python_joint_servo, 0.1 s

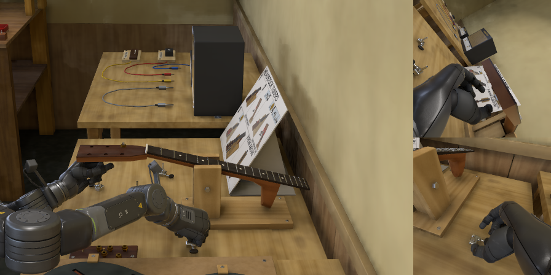R joints 102 47 -101 88 70 -37 77, 668 -187 46, 12 52 -85, 97 -23 0, 20, tips 15 22 124, 16 71 125, 6 43 74, -10 40 66, -22 39 60. L joints 30 2 -55 113 -81 -84 157, 508 46 150, 95 -19 26, -19 -98 -1, 15, tips 15 -26 124, 15 -68 126, 6 -43 74, -10 -40 66, -21 -39 59. Torso joints 176. Base. Camera 295 -1468 865, 28 88 -39, 96 -30 2
right.servo_j([1.785, 0.828, -1.758, 1.529, 1.215, -0.650, 1.341])
right.gripper.move(0.020)
right.move_thumb(0.015, 0.022, 0.124)
right.move_index(0.016, 0.071, 0.125)
right.move_middle(0.006, 0.043, 0.074)
right.move_ring(-0.010, 0.040, 0.066)
right.move_little(-0.022, 0.039, 0.060)
left.servo_j([0.519, 0.028, -0.953, 1.975, -1.409, -1.466, 2.741])
left.gripper.move(0.015)
left.move_thumb(0.015, -0.026, 0.124)
left.move_index(0.015, -0.068, 0.126)
left.move_middle(0.006, -0.043, 0.074)
left.move_ring(-0.010, -0.040, 0.066)
left.move_little(-0.021, -0.039, 0.059)
torso.move(0.176)
base.move(0.000, 0.000, 0.000)

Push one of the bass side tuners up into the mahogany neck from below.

right.servo_j([1.776, 0.826, -1.759, 1.531, 1.201, -0.645, 1.351])
right.move_index(0.015, 0.071, 0.125)
right.move_middle(0.006, 0.043, 0.075)
right.move_ring(-0.010, 0.040, 0.067)
right.move_little(-0.021, 0.039, 0.060)
left.move_thumb(0.015, -0.025, 0.124)
left.move_middle(0.006, -0.043, 0.073)
left.move_ring(-0.010, -0.040, 0.065)
left.move_little(-0.021, -0.040, 0.059)
